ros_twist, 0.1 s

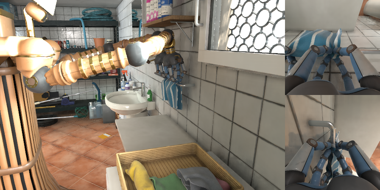R 854 -74 371, 25 -1 -97, -66 73 -17, 16, tips 0 -19 175, 16 3 175, 1 16 175, -17 -3 175. L 862 88 370, 27 -2 -96, -65 74 -19, 17, tips 0 17 176, 15 2 175, -2 -19 176, -17 -3 174. Base. Camera 253 -1242 611, 29 92 -25, 95 -30 -1

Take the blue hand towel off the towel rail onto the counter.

right_twist: {linear: {x: 0.000, y: -0.002, z: 0.004}, angular: {x: 0.00, y: 0.00, z: 0.00}}
right_gripper: {position: 0.001}
right_thumb: {thumb_x: 0.000, thumb_y: 0.000, thumb_z: 0.000}
right_index: {index_x: 0.000, index_y: 0.000, index_z: 0.000}
right_middle: {middle_x: 0.000, middle_y: 0.000, middle_z: 0.000}
right_ring: {ring_x: 0.000, ring_y: 0.000, ring_z: 0.000}
left_twist: {linear: {x: 0.000, y: 0.000, z: 0.000}, angular: {x: 0.00, y: 0.00, z: 0.00}}
left_gripper: {position: 0.002}
left_thumb: {thumb_x: 0.000, thumb_y: 0.000, thumb_z: 0.000}
left_index: {index_x: 0.000, index_y: 0.000, index_z: 0.000}
left_middle: {middle_x: 0.000, middle_y: 0.000, middle_z: 0.000}
left_ring: {ring_x: 0.000, ring_y: 0.000, ring_z: 0.000}
cmd_vel: {linear: {x: 0.000, y: 0.000}, angular: {z: 0.00}}
